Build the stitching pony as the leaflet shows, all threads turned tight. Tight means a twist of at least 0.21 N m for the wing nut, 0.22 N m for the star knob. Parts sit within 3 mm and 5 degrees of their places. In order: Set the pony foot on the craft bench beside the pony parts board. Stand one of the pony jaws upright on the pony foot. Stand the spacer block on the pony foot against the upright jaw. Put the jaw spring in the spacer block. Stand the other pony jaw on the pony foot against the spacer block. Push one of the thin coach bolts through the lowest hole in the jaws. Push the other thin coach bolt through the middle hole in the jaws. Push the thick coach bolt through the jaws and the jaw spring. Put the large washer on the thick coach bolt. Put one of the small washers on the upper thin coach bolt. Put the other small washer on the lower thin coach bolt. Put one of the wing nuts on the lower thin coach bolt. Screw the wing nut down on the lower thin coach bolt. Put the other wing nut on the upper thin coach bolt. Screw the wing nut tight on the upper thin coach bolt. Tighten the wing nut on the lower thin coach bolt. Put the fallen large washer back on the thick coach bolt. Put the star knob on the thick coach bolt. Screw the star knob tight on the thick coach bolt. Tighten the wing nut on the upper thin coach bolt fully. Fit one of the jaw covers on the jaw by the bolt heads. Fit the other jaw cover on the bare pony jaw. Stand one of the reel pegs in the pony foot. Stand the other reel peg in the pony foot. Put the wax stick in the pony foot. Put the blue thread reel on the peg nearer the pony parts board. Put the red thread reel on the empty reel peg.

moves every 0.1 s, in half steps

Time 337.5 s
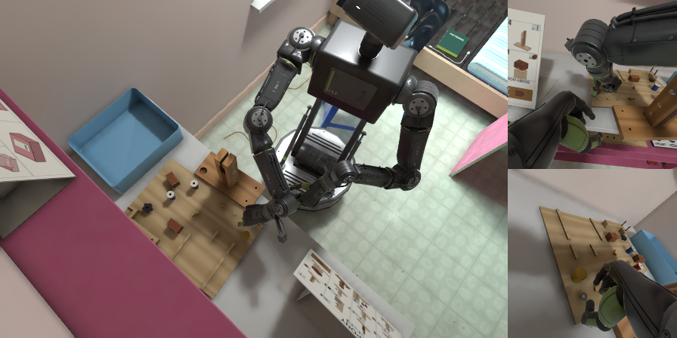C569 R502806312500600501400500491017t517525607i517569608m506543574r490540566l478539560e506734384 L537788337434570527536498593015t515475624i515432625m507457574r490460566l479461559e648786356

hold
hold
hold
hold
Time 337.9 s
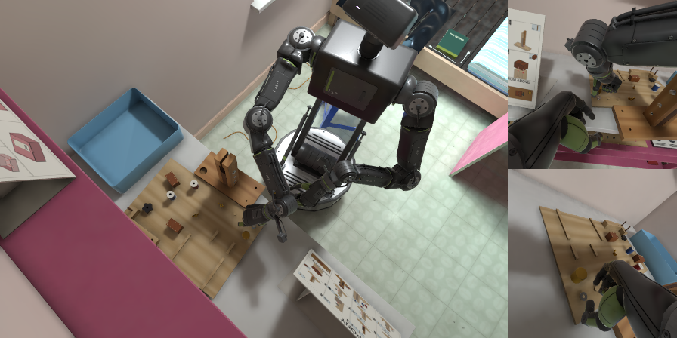C569 R502806312500600501400500491017t517525607i517569608m506543574r490540566l478539560e506734384 L537788337434570527536498593015t515475624i515432625m507457574r490460566l479461559e648786356

hold
R500512503501500498500
R502524501
R502526501
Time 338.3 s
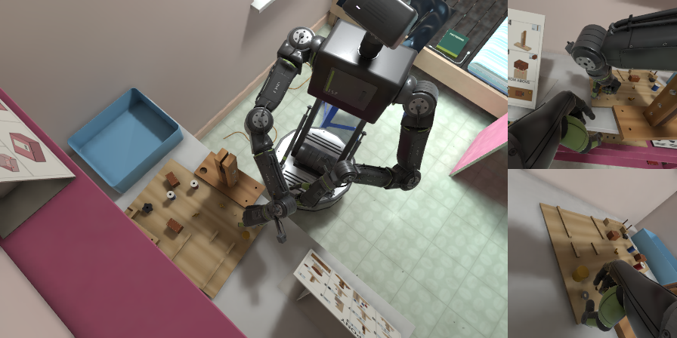C569 R502808312501600501400501491017t517525607i517569608m506543574r490540566l478539560e507736384 L537788337434570527536498593015t515475624i515432625m507457574r490460566l479461559e648786356

R502520501
R500518503
R500514503
R500508503
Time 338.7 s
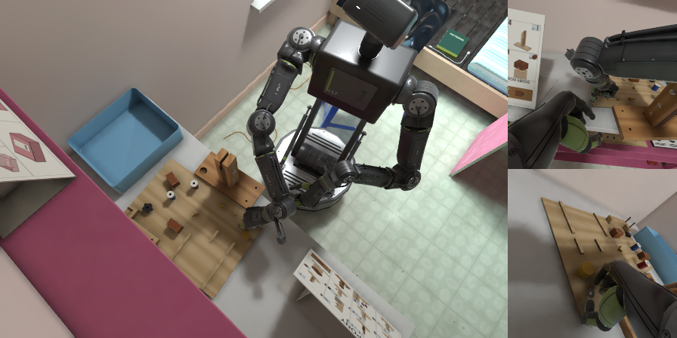C569 R503813312501600501400501491017t517525607i517569608m506543574r490540566l478539560e508738384 L537788337434570527536498593015t515475624i515432625m507457574r490460566l479461559e648786356

hold
R500498503
hold
hold
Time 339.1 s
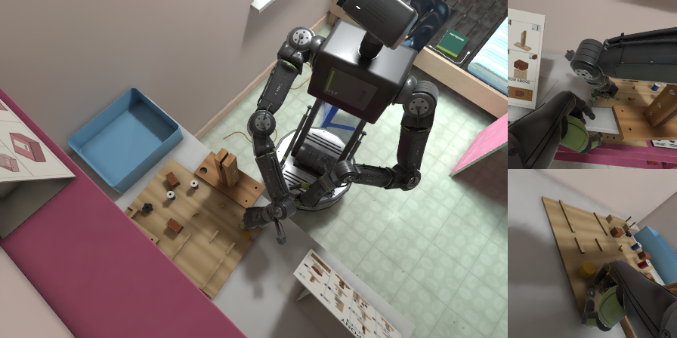C569 R503813312501600501400501491017t517525607i517569608m506543574r490540566l478539560e509739384 L537788337434570527536498593015t515475624i515432625m507457574r490460566l479461559e648786356

Rt501505499i501495500
hold
Rt501504500i501495500
Ri500495500
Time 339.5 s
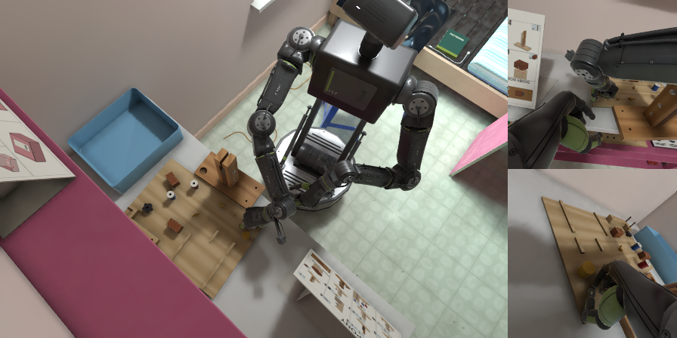C569 R503813312501600501400501491010t517529606i518564608m506543574r490540566l478539560e509739384 L537788337434570527536498593015t515475624i515432625m507457574r490460566l479461559e648786356

Rt500501500i500495500
Rt500502500i500495500
Rt500503500i501495500
Rt500504500i501495500
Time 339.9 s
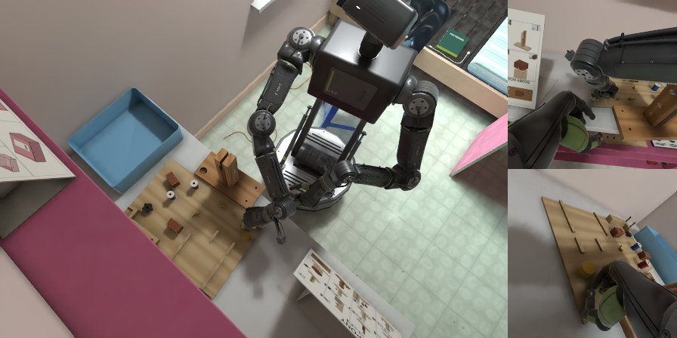C569 R503813312501600501400501491006t517531607i518559608m506543574r490540566l478539560e508739384 L537788337434570527536498593015t515475624i515432625m507457574r490460566l479461559e648786356

Rt500500499i500499499
Rt500503498i500497498m500500498r500500499l501500499
Rm500500497r500500497l501500497
Rt501504499m500500497
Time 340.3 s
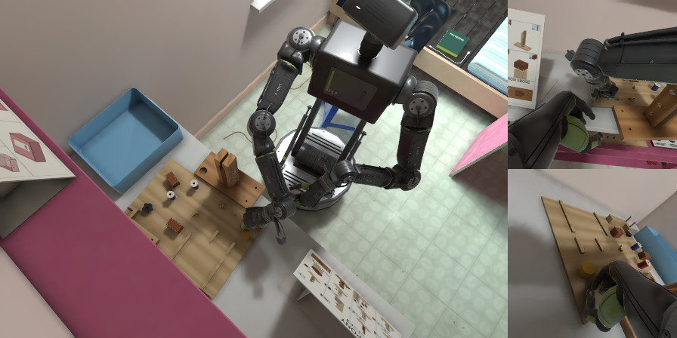C569 R503813312501600501400501491005t517532607i518559608m507543573r490540565l479539559e508739384 L537788337434570527536498593015t515475624i515432625m507457574r490460566l479461559e648786356

Rt500502499m500500497r500500497
Rm500500497r500500497l500500498
Rm500500497r500501498l500501498
R500496503
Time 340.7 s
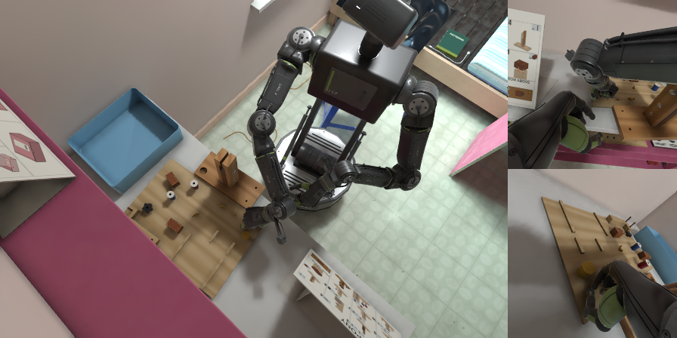C569 R503813312501600501400501491004t517532607i518559608m507544569r490540561l479539556e509739384 L537788337434570527536498593015t515475624i515432625m507457574r490460566l479461559e648786356

R500490503
R499484502
R499478502
R500476503
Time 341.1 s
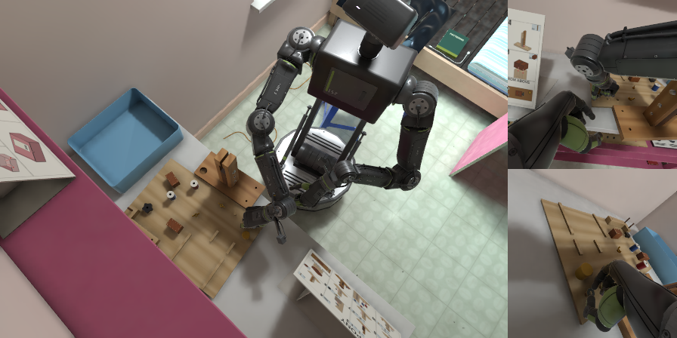C569 R502811312501600501400501491004t517532607i518559608m507543568r490541561l479540555e507737384 L537788337434570527536498593015t515475624i515432625m507457574r490460566l479461559e648786356

R500472503
R500472503
R500482503
R500492503
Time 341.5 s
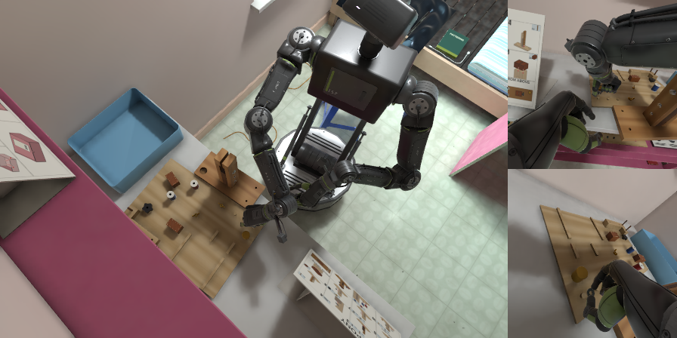C569 R503806312501600501400501491004t517532607i518559608m507543568r490541561l479540555e506735384 L537788337434570527536498593015t515475624i515432625m507457574r490460566l479461559e648786356

hold
hold
R511498528501506493500e482492508
R521496555502512486500
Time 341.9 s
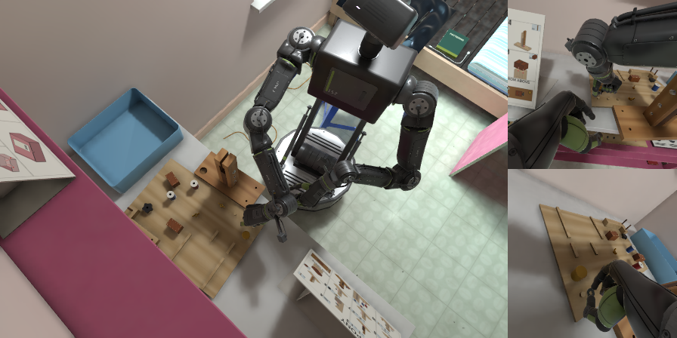C569 R504806314503600502400503493004t517532607i518559608m507543568r490541561l479540555e504734385 L537788337434570527536498593015t515475624i515432625m507457574r490460566l479461559e648786356

R528494577504518480500
R533496590507520477500
R535494597507522477500t501502498
R534494598507522474500m500501499r499501499l500500499e445506548
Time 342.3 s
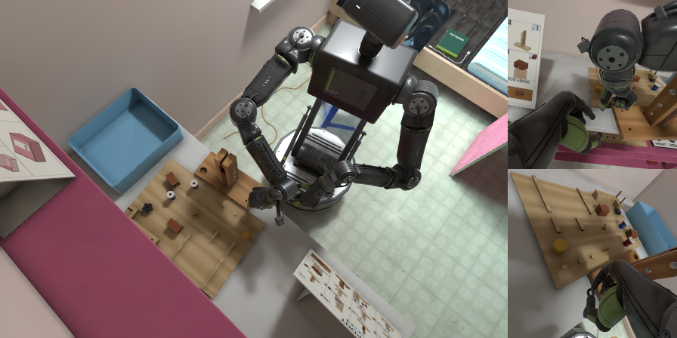C569 R511805332518598503402518507004t517532607i518559608m507543568r490541561l479540555e492735394 L537788337434570527536498593015t515475624i515432625m507457574r490460566l479461559e648785356

R534494598507522474500t501503498i501496498r499501498l500501499e447506552
R531494598508524472500t500503498i501495498m500501498l500501498e450514558
R530494597508524472500m500500498r500501498e453516560
R527492594508524472500m500500498
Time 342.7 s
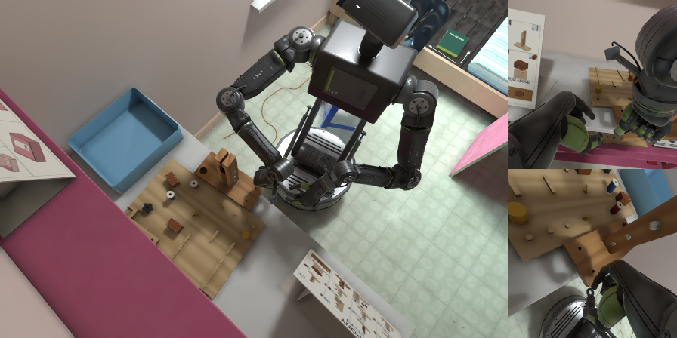C569 R519803353537593502410536525005t518532607i518559608m507545566r490542559l478541553e481737406 L537788337434570527536498593015t515475624i515432625m507457574r490460566l479461559e648785356

R525492590508524472500l500500499
R524494589508524472500
R522494585506524471500
R519492579506524471500
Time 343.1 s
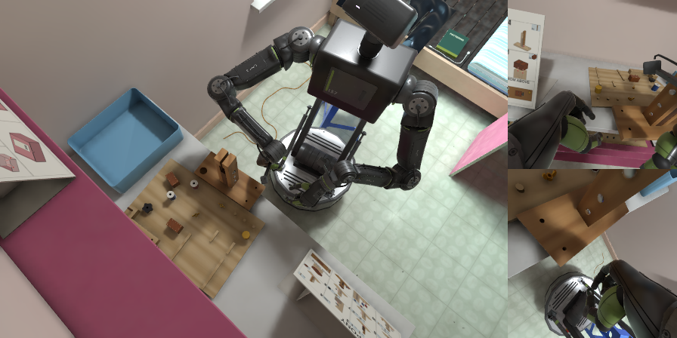C569 R525802371555583498425551542005t518532607i518559608m507544565r490542558l478541552e473740421 L537788337434570527536498593015t515475624i515432625m507457574r490460566l479461559e648786356

R515492574508524472500
R512492571508524472500e475498578
R509492566507522474500
R506492561507522474500t500502498
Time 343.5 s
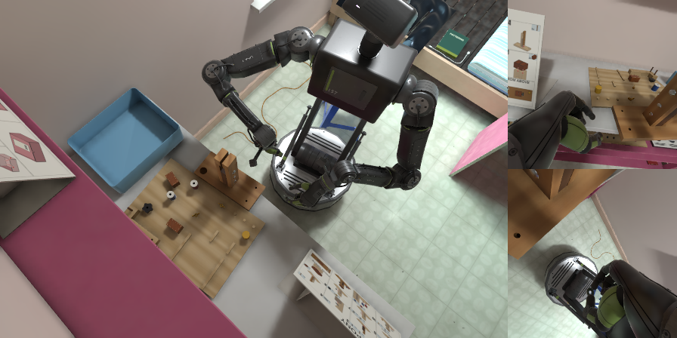C569 R528800386569571490445561556005t518532607i518559608m507544565r490542558l478541552e468741438 L537788337434570527536498593015t515475624i515432625m507457574r490460566l479461559e648785356

R504494554507524474500i501496498l501500500
R502494547507524474500t499501499m500500501l501500501
R499492541505522473500i500497498m500500502r500499501
R496492536505522473500r500499502l500499502
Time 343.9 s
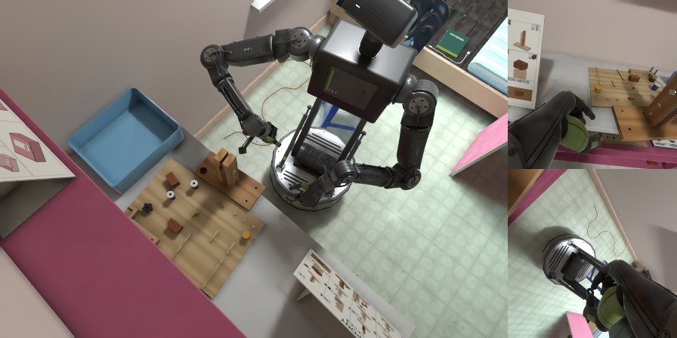C569 R529798396579557479469567567005t518532607i518559608m507544566r490542558l479541553e466739455 L537788337434571527536498593015t515475624i515432625m507457574r490460566l479461559e648785356

R492494528507522474500
R489494519507522474500
R487494512507524474500
R483494504507524474500
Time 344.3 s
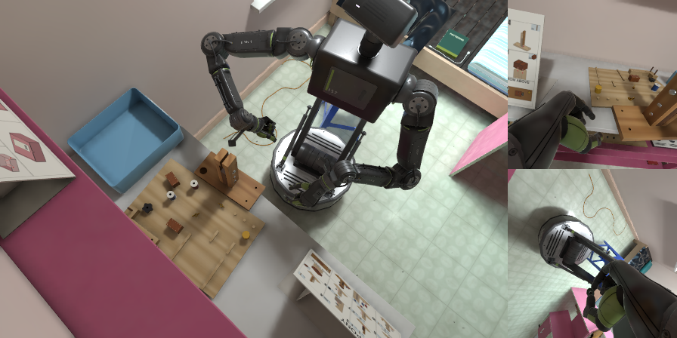C569 R526796400584542467495568573005t518532607i518559608m507544567r490541560l478540555e466737466 L537788337434571527536498593015t515475624i515432625m507457574r490460566l479461559e648785356

R480494496507522474500
R478494486505522476500
R473496476504524474500
R472496471504524474500
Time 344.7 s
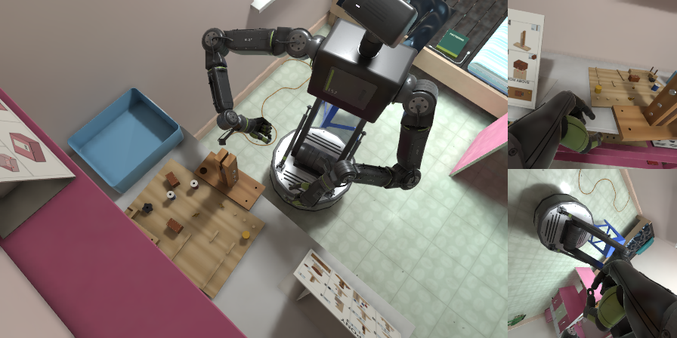C569 R520795396584527453521563575005t518532607i518559608m507544567r490541560l478540555e467737469 L537788337434571527536498593015t515475624i515432625m507457574r490460566l479461559e648785356

R477496475504518480500
R484496481505512485500
R494498489502508491500
R500498497
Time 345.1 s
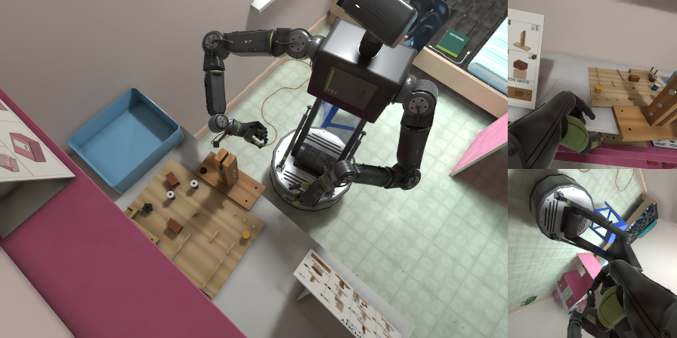C569 R516794392582519445536558573005t518532607i518559608m507544567r490541560l478540555e467738468 L537788337434571527536498593015t515475624i515432625m507457574r490460566l479461559e648785356

hold
hold
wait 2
R503498500
R504498498
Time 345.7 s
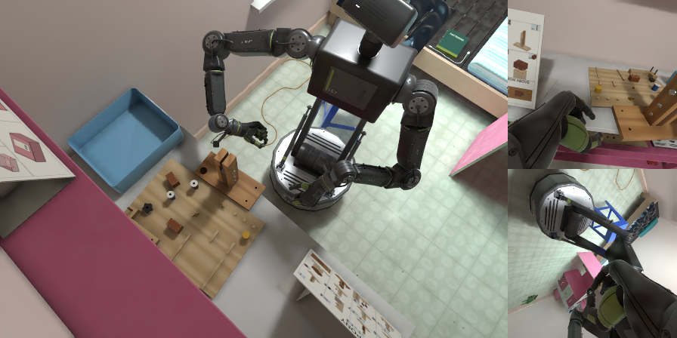C569 R516794392581519445536558573005t518532607i518559608m507544567r490541560l478540555e467738468 L537788337434571527536498593015t515475624i515432625m507457574r490460566l479461559e648785356

hold
hold
hold
B502497500
B509488500
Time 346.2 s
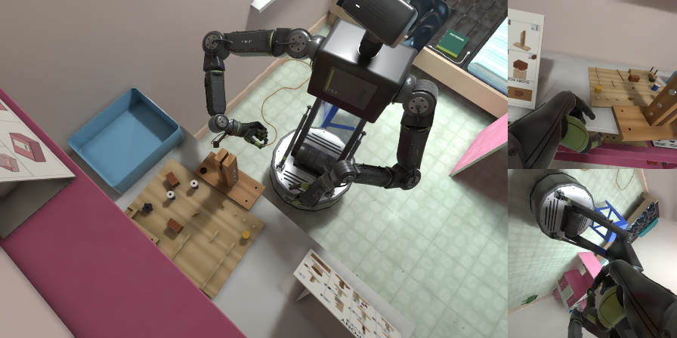C569 R516794391581519445536558573005t518532607i518559608m507544567r490541560l478540555e467739468 L536788337434570527536498593015t515475624i515432625m507457574r490460566l479461559e647785356

B519476499
B527465499
B532457499
B534455499
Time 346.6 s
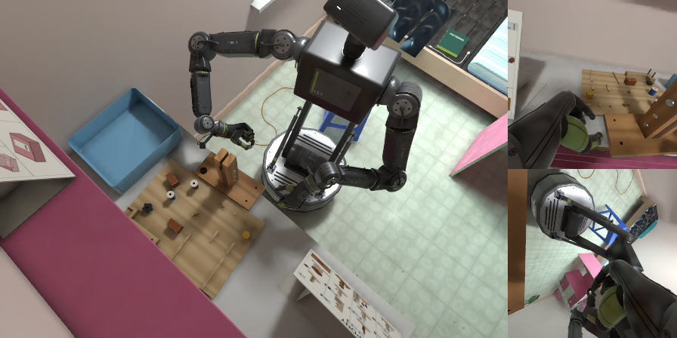C569 R499794389581519445536558573005t518532607i518559608m507544567r490541560l478540555e450739466 L519788335434570527536499593015t515475624i515432625m507457574r490460566l479461559e630785353

B532457499
B527465499
R511494502 B519475499
B509488499
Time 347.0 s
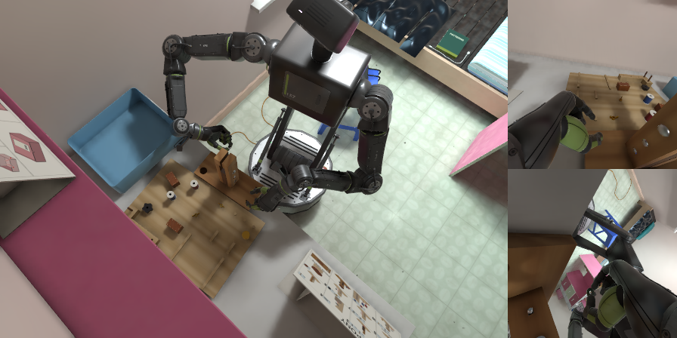C569 R478795387581519444537558573005t518532607i518559608m507544567r490541560l478540555e431738464 L498788332435571527537498593015t515475624i515432625m507457574r490460566l479461559e611785351

hold
hold
hold
hold
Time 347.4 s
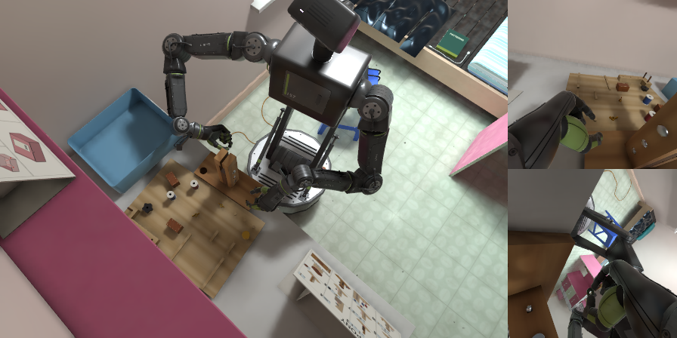C569 R479794387581519444536558573005t518532607i518559608m507544567r490541560l478540555e430738464 L500788333434570527537499593015t515475624i515432625m507457574r490460566l479461559e610785351

hold
hold
hold
hold
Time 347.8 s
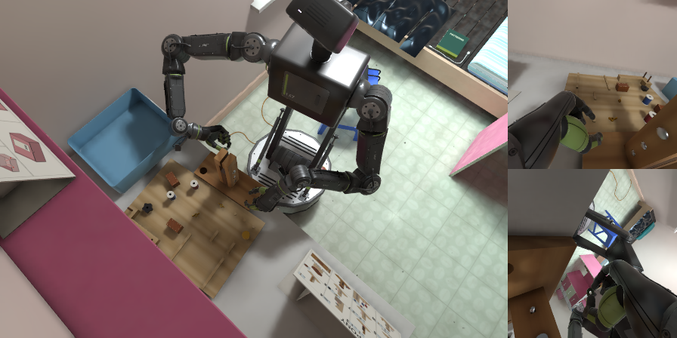C569 R478794387581519444537558573005t518532607i518559608m507544567r490541560l478540555e430739464 L498788332435571527537498593015t515475624i515432625m507457574r490460566l479461559e610785350

R490506478 L496512526500508500500
R475516452 L487526552500516500500
R466522432 L482538571500520500500
R461524425500500503500 L479542580500520500500
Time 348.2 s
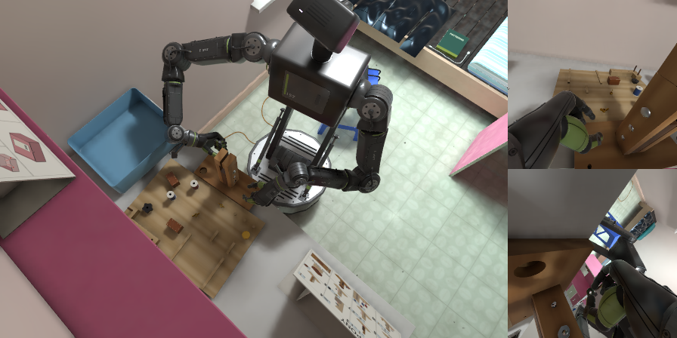C569 R473798378581519445537558573005t518532607i518559608m507544567r490541560l478540555e430743456 L496793342437571533545499589015t515475624i515432625m507457574r490460566l479461559e609787353

R466520435 L483538572502520501500
R478514452 L490526555502516501500
R490508475 L498512530500510500500
Ri501496498
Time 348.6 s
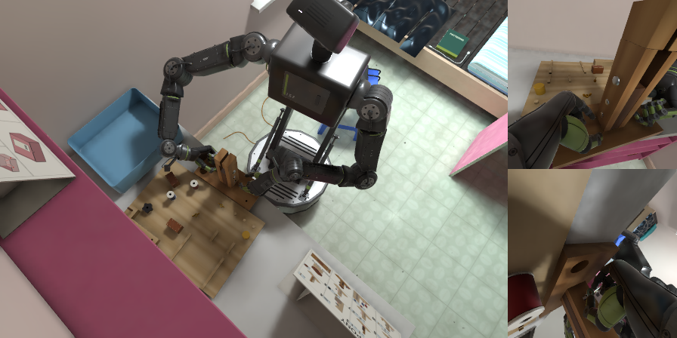C569 R467802368581519445536558573005t518532607i518559608m507544567r490541560l478540555e431748445 L493800354442571540555498583015t515475624i515432625m507457574r490460566l479461559e609789357

hold
Rm500499501
hold
R503498500l501500500
hold
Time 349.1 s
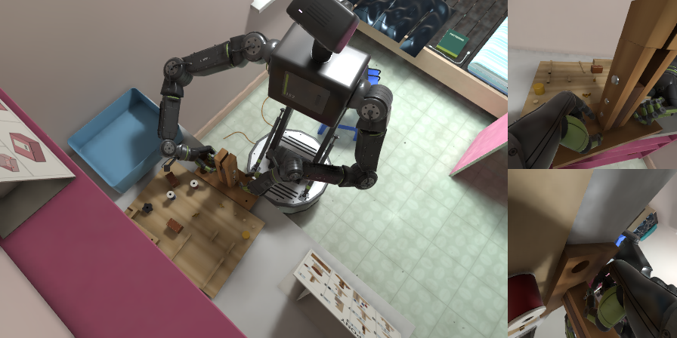C569 R467802368581520445536558573004t518532607i518559608m507543568r490541560l478540555e431748445 L493800354442571540556498583015t515475624i515432625m507457574r490460566l479461559e609789357

L504498498
hold
hold
L502498501
hold
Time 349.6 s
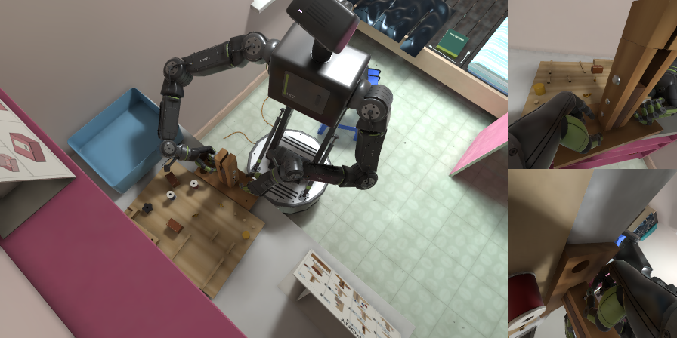C569 R467802367581520445536558573004t518532607i518559608m507543568r490541560l479540555e431748445 L493800354442571540556498583015t515475624i515432625m507457574r490460566l479461559e609789357

R504498498500498500500 L497498503
R507498495501496498500 L492498506
R511498493501496498500 L489498509500500503500
R511498493 L487498510
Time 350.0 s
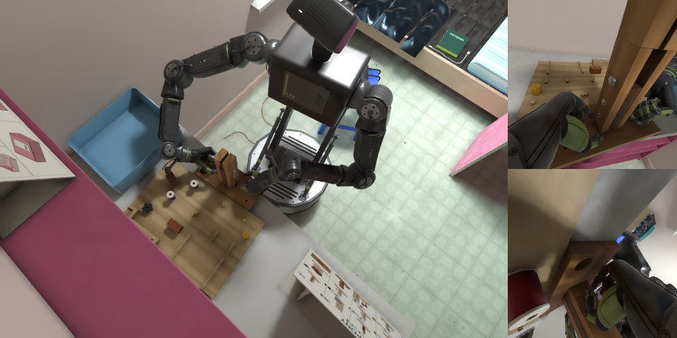C569 R469802366582519447535558574004t518532607i518559608m507543568r490541560l479540555e432748443 L491800355441570540556499583015t515475624i515432625m507457574r490460566l479461559e607790358

R508498497 L491500508499500502500
hold
hold
hold
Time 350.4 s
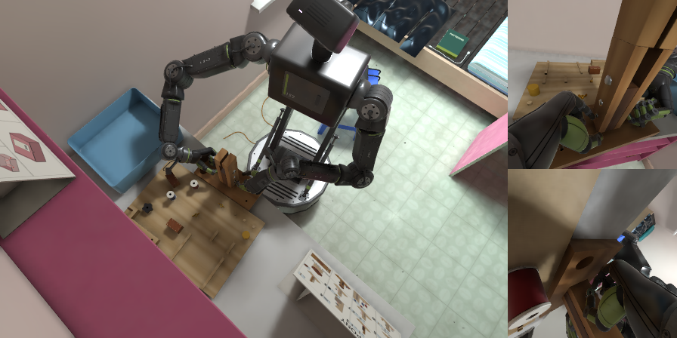C569 R469802366582519447535558574004t518532607i518559608m507543568r490541560l479540555e432748442 L490800356441570540556499583015t515475624i515432625m507457574r490460566l479461559e606790359

hold
R504496501499498502500
R507496501499496502500
R510498498
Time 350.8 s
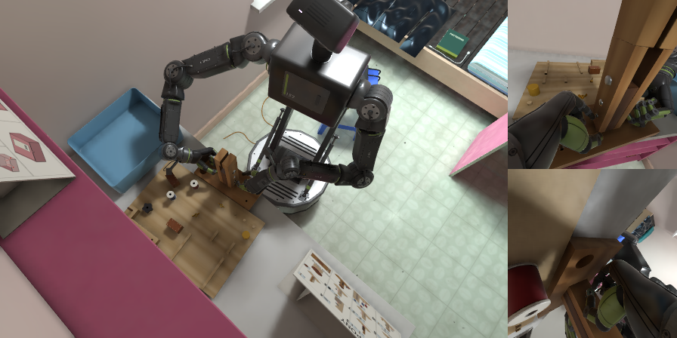C569 R470802366583519448533558574004t518532607i518559608m507543568r490541560l479540555e432748442 L490800356441570540556499583015t515475624i515432625m507457574r490460566l479461559e606790359

R510498498
R510498498
R508498497
R508498497
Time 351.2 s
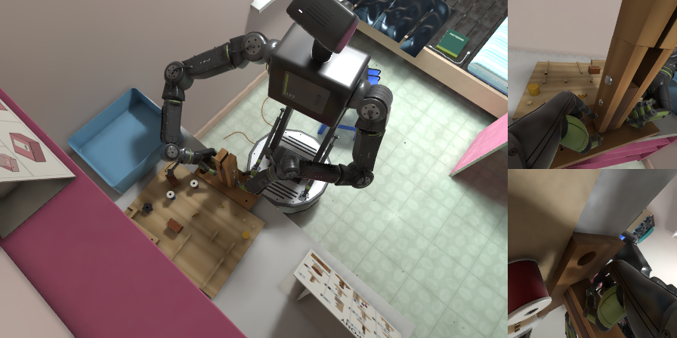C569 R471802365583519448533558574004t518532607i518559608m507543568r490541560l479540555e432749441 L490800356441570540556499583015t515475624i515432625m507457574r490460566l479461559e606790359

R510498495
R511498496
R511498496
hold
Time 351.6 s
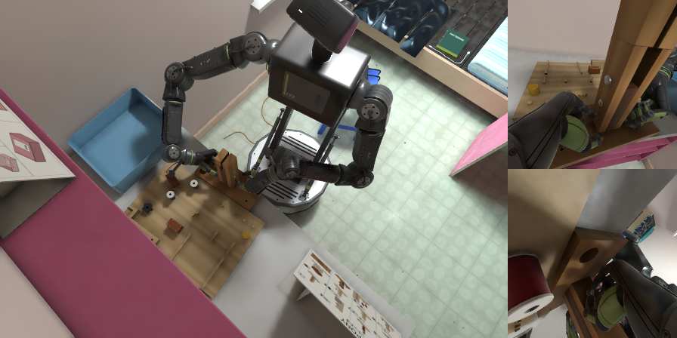C569 R473802364583519448533558574004t518532607i518559608m507543568r490541560l479540555e432749441 L490800356441570540556499583015t515475624i515432625m507457574r490460566l479461559e606790359

hold
hold
Rt500501499i500497499
Ri500499499
